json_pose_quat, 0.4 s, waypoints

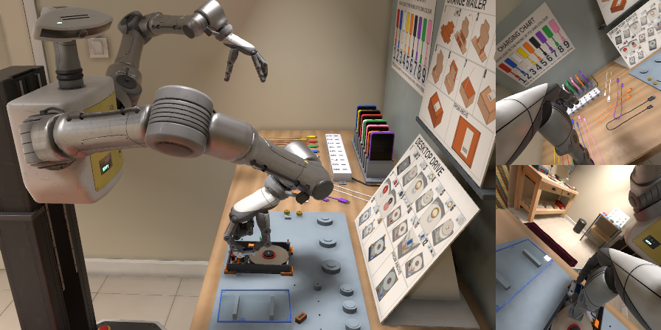R 512 -219 75, -4 -2 -100, -98 -18 4, 13, tips 16 31 123, 19 72 124, 7 48 68, -11 46 61. L 451 419 336, 0 0 -100, -100 0 0, 104, tips 9 10 133, 25 -112 135, 6 -113 135, -11 -113 131. Base. Camera 604 -1133 662, -9 92 -38, 100 9 -2
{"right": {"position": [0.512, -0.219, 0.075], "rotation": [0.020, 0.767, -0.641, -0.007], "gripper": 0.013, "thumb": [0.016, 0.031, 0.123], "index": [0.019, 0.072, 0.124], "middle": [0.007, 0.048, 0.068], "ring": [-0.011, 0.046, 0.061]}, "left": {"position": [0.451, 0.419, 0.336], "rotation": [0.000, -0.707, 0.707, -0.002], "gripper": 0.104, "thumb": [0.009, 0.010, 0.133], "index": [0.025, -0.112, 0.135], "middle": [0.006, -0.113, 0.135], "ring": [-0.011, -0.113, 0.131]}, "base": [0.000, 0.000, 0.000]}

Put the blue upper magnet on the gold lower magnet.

{"right": {"position": [0.483, -0.201, 0.049], "rotation": [0.017, 0.706, -0.707, -0.017], "gripper": 0.000, "thumb": [0.017, 0.045, 0.118], "index": [0.020, 0.057, 0.118], "middle": [0.007, 0.048, 0.070], "ring": [-0.011, 0.045, 0.062]}, "left": {"position": [0.451, 0.419, 0.335], "rotation": [0.000, -0.707, 0.707, -0.001]}}
